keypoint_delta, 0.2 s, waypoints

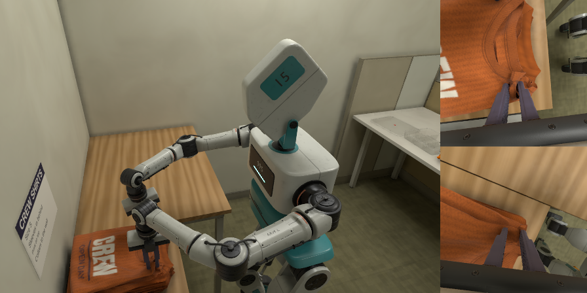R -262 903 858, 15 99 7, 86 -16 48, 27. L -216 892 670, -2 100 5, 96 0 29, 19. Base. Camera 1771, 1 52 85, 100 -2 0

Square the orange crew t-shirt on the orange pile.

R503502500498498501489502500 L503500501491500497508500502 B500500500
